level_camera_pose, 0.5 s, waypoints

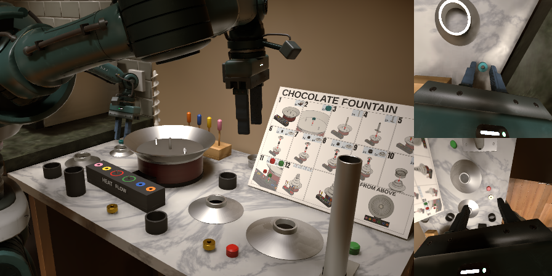R 83 208 696, 7 100 -4, -42 -1 -91, 63. L -313 466 1360, -13 96 -23, -88 -1 47, 31. Base. Camera 487, 0 32 95, 100 -1 0
R521552424507600496458499409063 L422616590487596477412499547031 B500500500

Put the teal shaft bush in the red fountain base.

L422618590487596477412499547031
